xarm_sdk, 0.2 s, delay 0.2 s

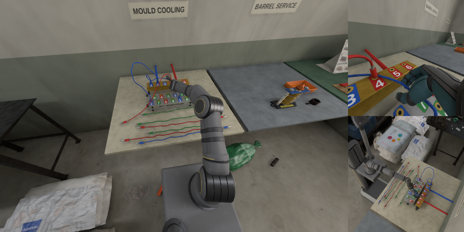R 740 14 110, 58 27 -77, 43 -90 0, 19, tips 13 23 104, 20 56 105, 6 55 105. Base. Head -9 52. Camera 13 146 674, 62 -9 -78, -15 -99 0
arm.set_servo_cartesian([740.1, 13.6, 110.2, 179.7, -39.9, 25.5])
arm.set_gripper_position(205)
arm.move_thumb(13.0, 23.1, 104.1)
arm.move_index(19.9, 55.7, 105.1)
arm.move_middle(5.5, 54.6, 105.5)
base.move(0.0, 0.0, 0.0)
head.move(-8.5, 51.5)

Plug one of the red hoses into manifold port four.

arm.set_servo_cartesian([740.1, 13.5, 110.3, 179.7, -39.9, 25.5])
arm.set_gripper_position(87)
arm.move_thumb(13.0, 27.4, 104.2)
arm.move_index(20.0, 49.3, 105.2)
arm.move_middle(5.5, 45.0, 104.6)
base.move(0.2, -0.1, 0.0)
